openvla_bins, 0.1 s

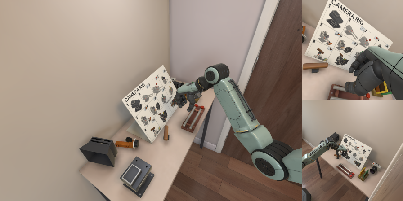R 181 32 766, 10 78 62, -66 -42 62, 29, tips 20 30 149, 27 78 150, 5 79 150, -16 79 146. Base. Camera 704, -10 -77 -63

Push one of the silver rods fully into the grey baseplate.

132 130 137 127 124 124 52 128 128 128 128 128 128 128 126 128 128 126 128 128 128 128
